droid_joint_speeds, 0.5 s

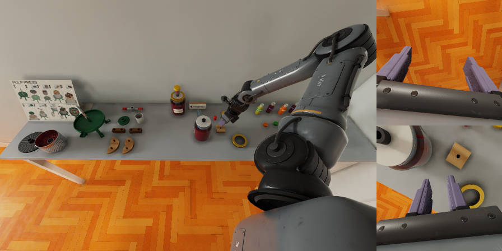R joints 41 117 -94 114 -24 -5 -65, 190 -638 184, 22 -13 -97, -48 -88 0, 30. L joints 25 4 5 79 43 -101 137, 564 343 150, 11 -9 -99, 8 -99 10, 94. Torso joints 551. Base. Head -68 54. Camera 187 -68 875, 22 -55 -81, -93 -38 0

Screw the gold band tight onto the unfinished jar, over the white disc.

[-0.25, -0.17, -0.31, -0.33, 0.31, 0.32, -0.74, 0.68, 0.00, 0.00, 0.00, 0.00, 0.00, 0.00, 0.00, 0.00, 0.000, 0.000, 0.000, 0.000, 0.00, 0.00]
